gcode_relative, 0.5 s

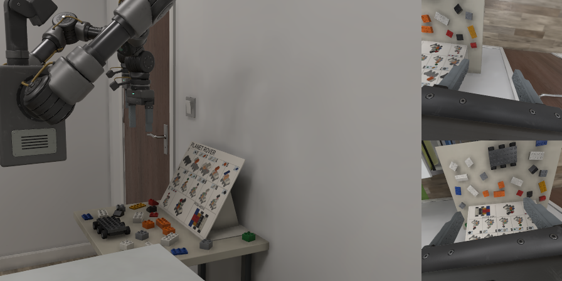R 397 -109 373, 0 0 -100, 0 100 0, 110. L 534 270 402, 0 0 -100, 24 97 0, 80. Base. Camera -253 -1456 571, 56 81 -16, 82 -57 1

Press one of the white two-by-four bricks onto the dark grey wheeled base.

T1 G91 G1 X27.6 Y6.0 Z-39.3
T2 G91 G1 X-21.6 Y-17.7 Z-36.8 A-0.3 B0.2 C-21.0 S80.0
